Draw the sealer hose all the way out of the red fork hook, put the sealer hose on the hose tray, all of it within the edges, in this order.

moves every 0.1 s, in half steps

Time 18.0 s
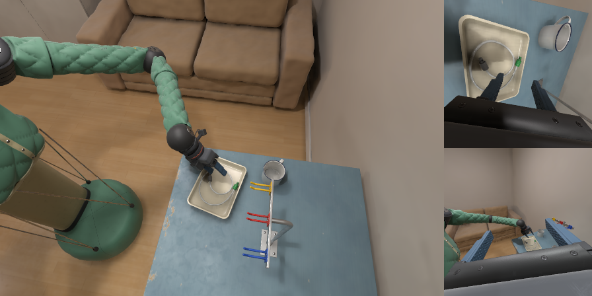C560 R379586244558507581580477445110e310698172 L491702336554582479573443462060e415676464

hold
hold
hold
hold
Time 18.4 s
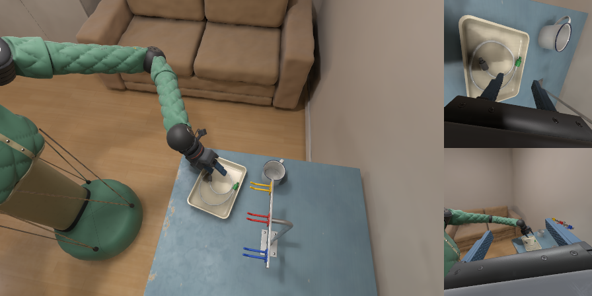C560 R379586244558507581580477445110e310698172 L491702336554582479573443462060e415676464

hold
hold
hold
hold
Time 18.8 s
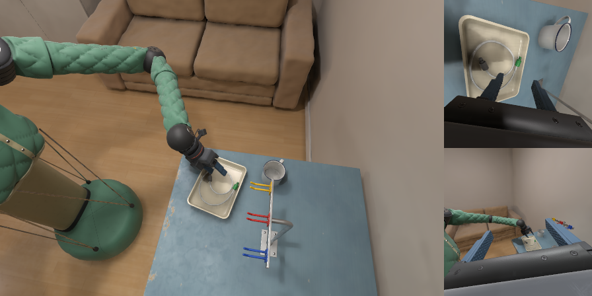C560 R379586244558507581580477445110e310698172 L491702336554582479573443462060e415676464

hold
hold
hold
hold
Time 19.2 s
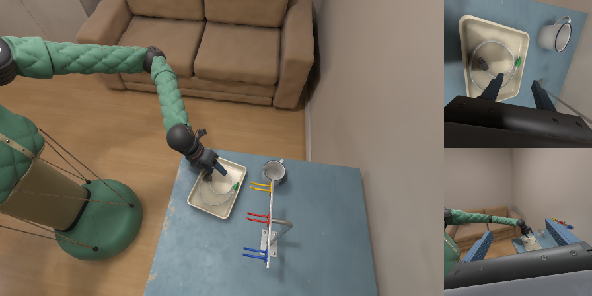C560 R379586244558507581580477445110e310698172 L491702336554582479573443462060e415676464

done
